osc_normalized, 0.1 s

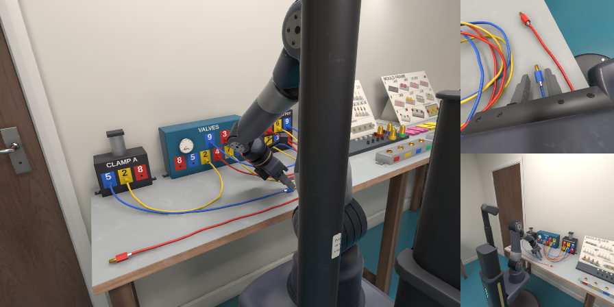R 323 -112 33, -9 -63 -77, -99 14 0, 32. Base. Camera -256 366 398, 85 -42 -33, -47 -88 -7

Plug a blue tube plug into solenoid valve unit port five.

[-0.002, 0.004, -0.025, 0.000, 0.000, 0.000, 0.42, 0.000, 0.000, 0.000]
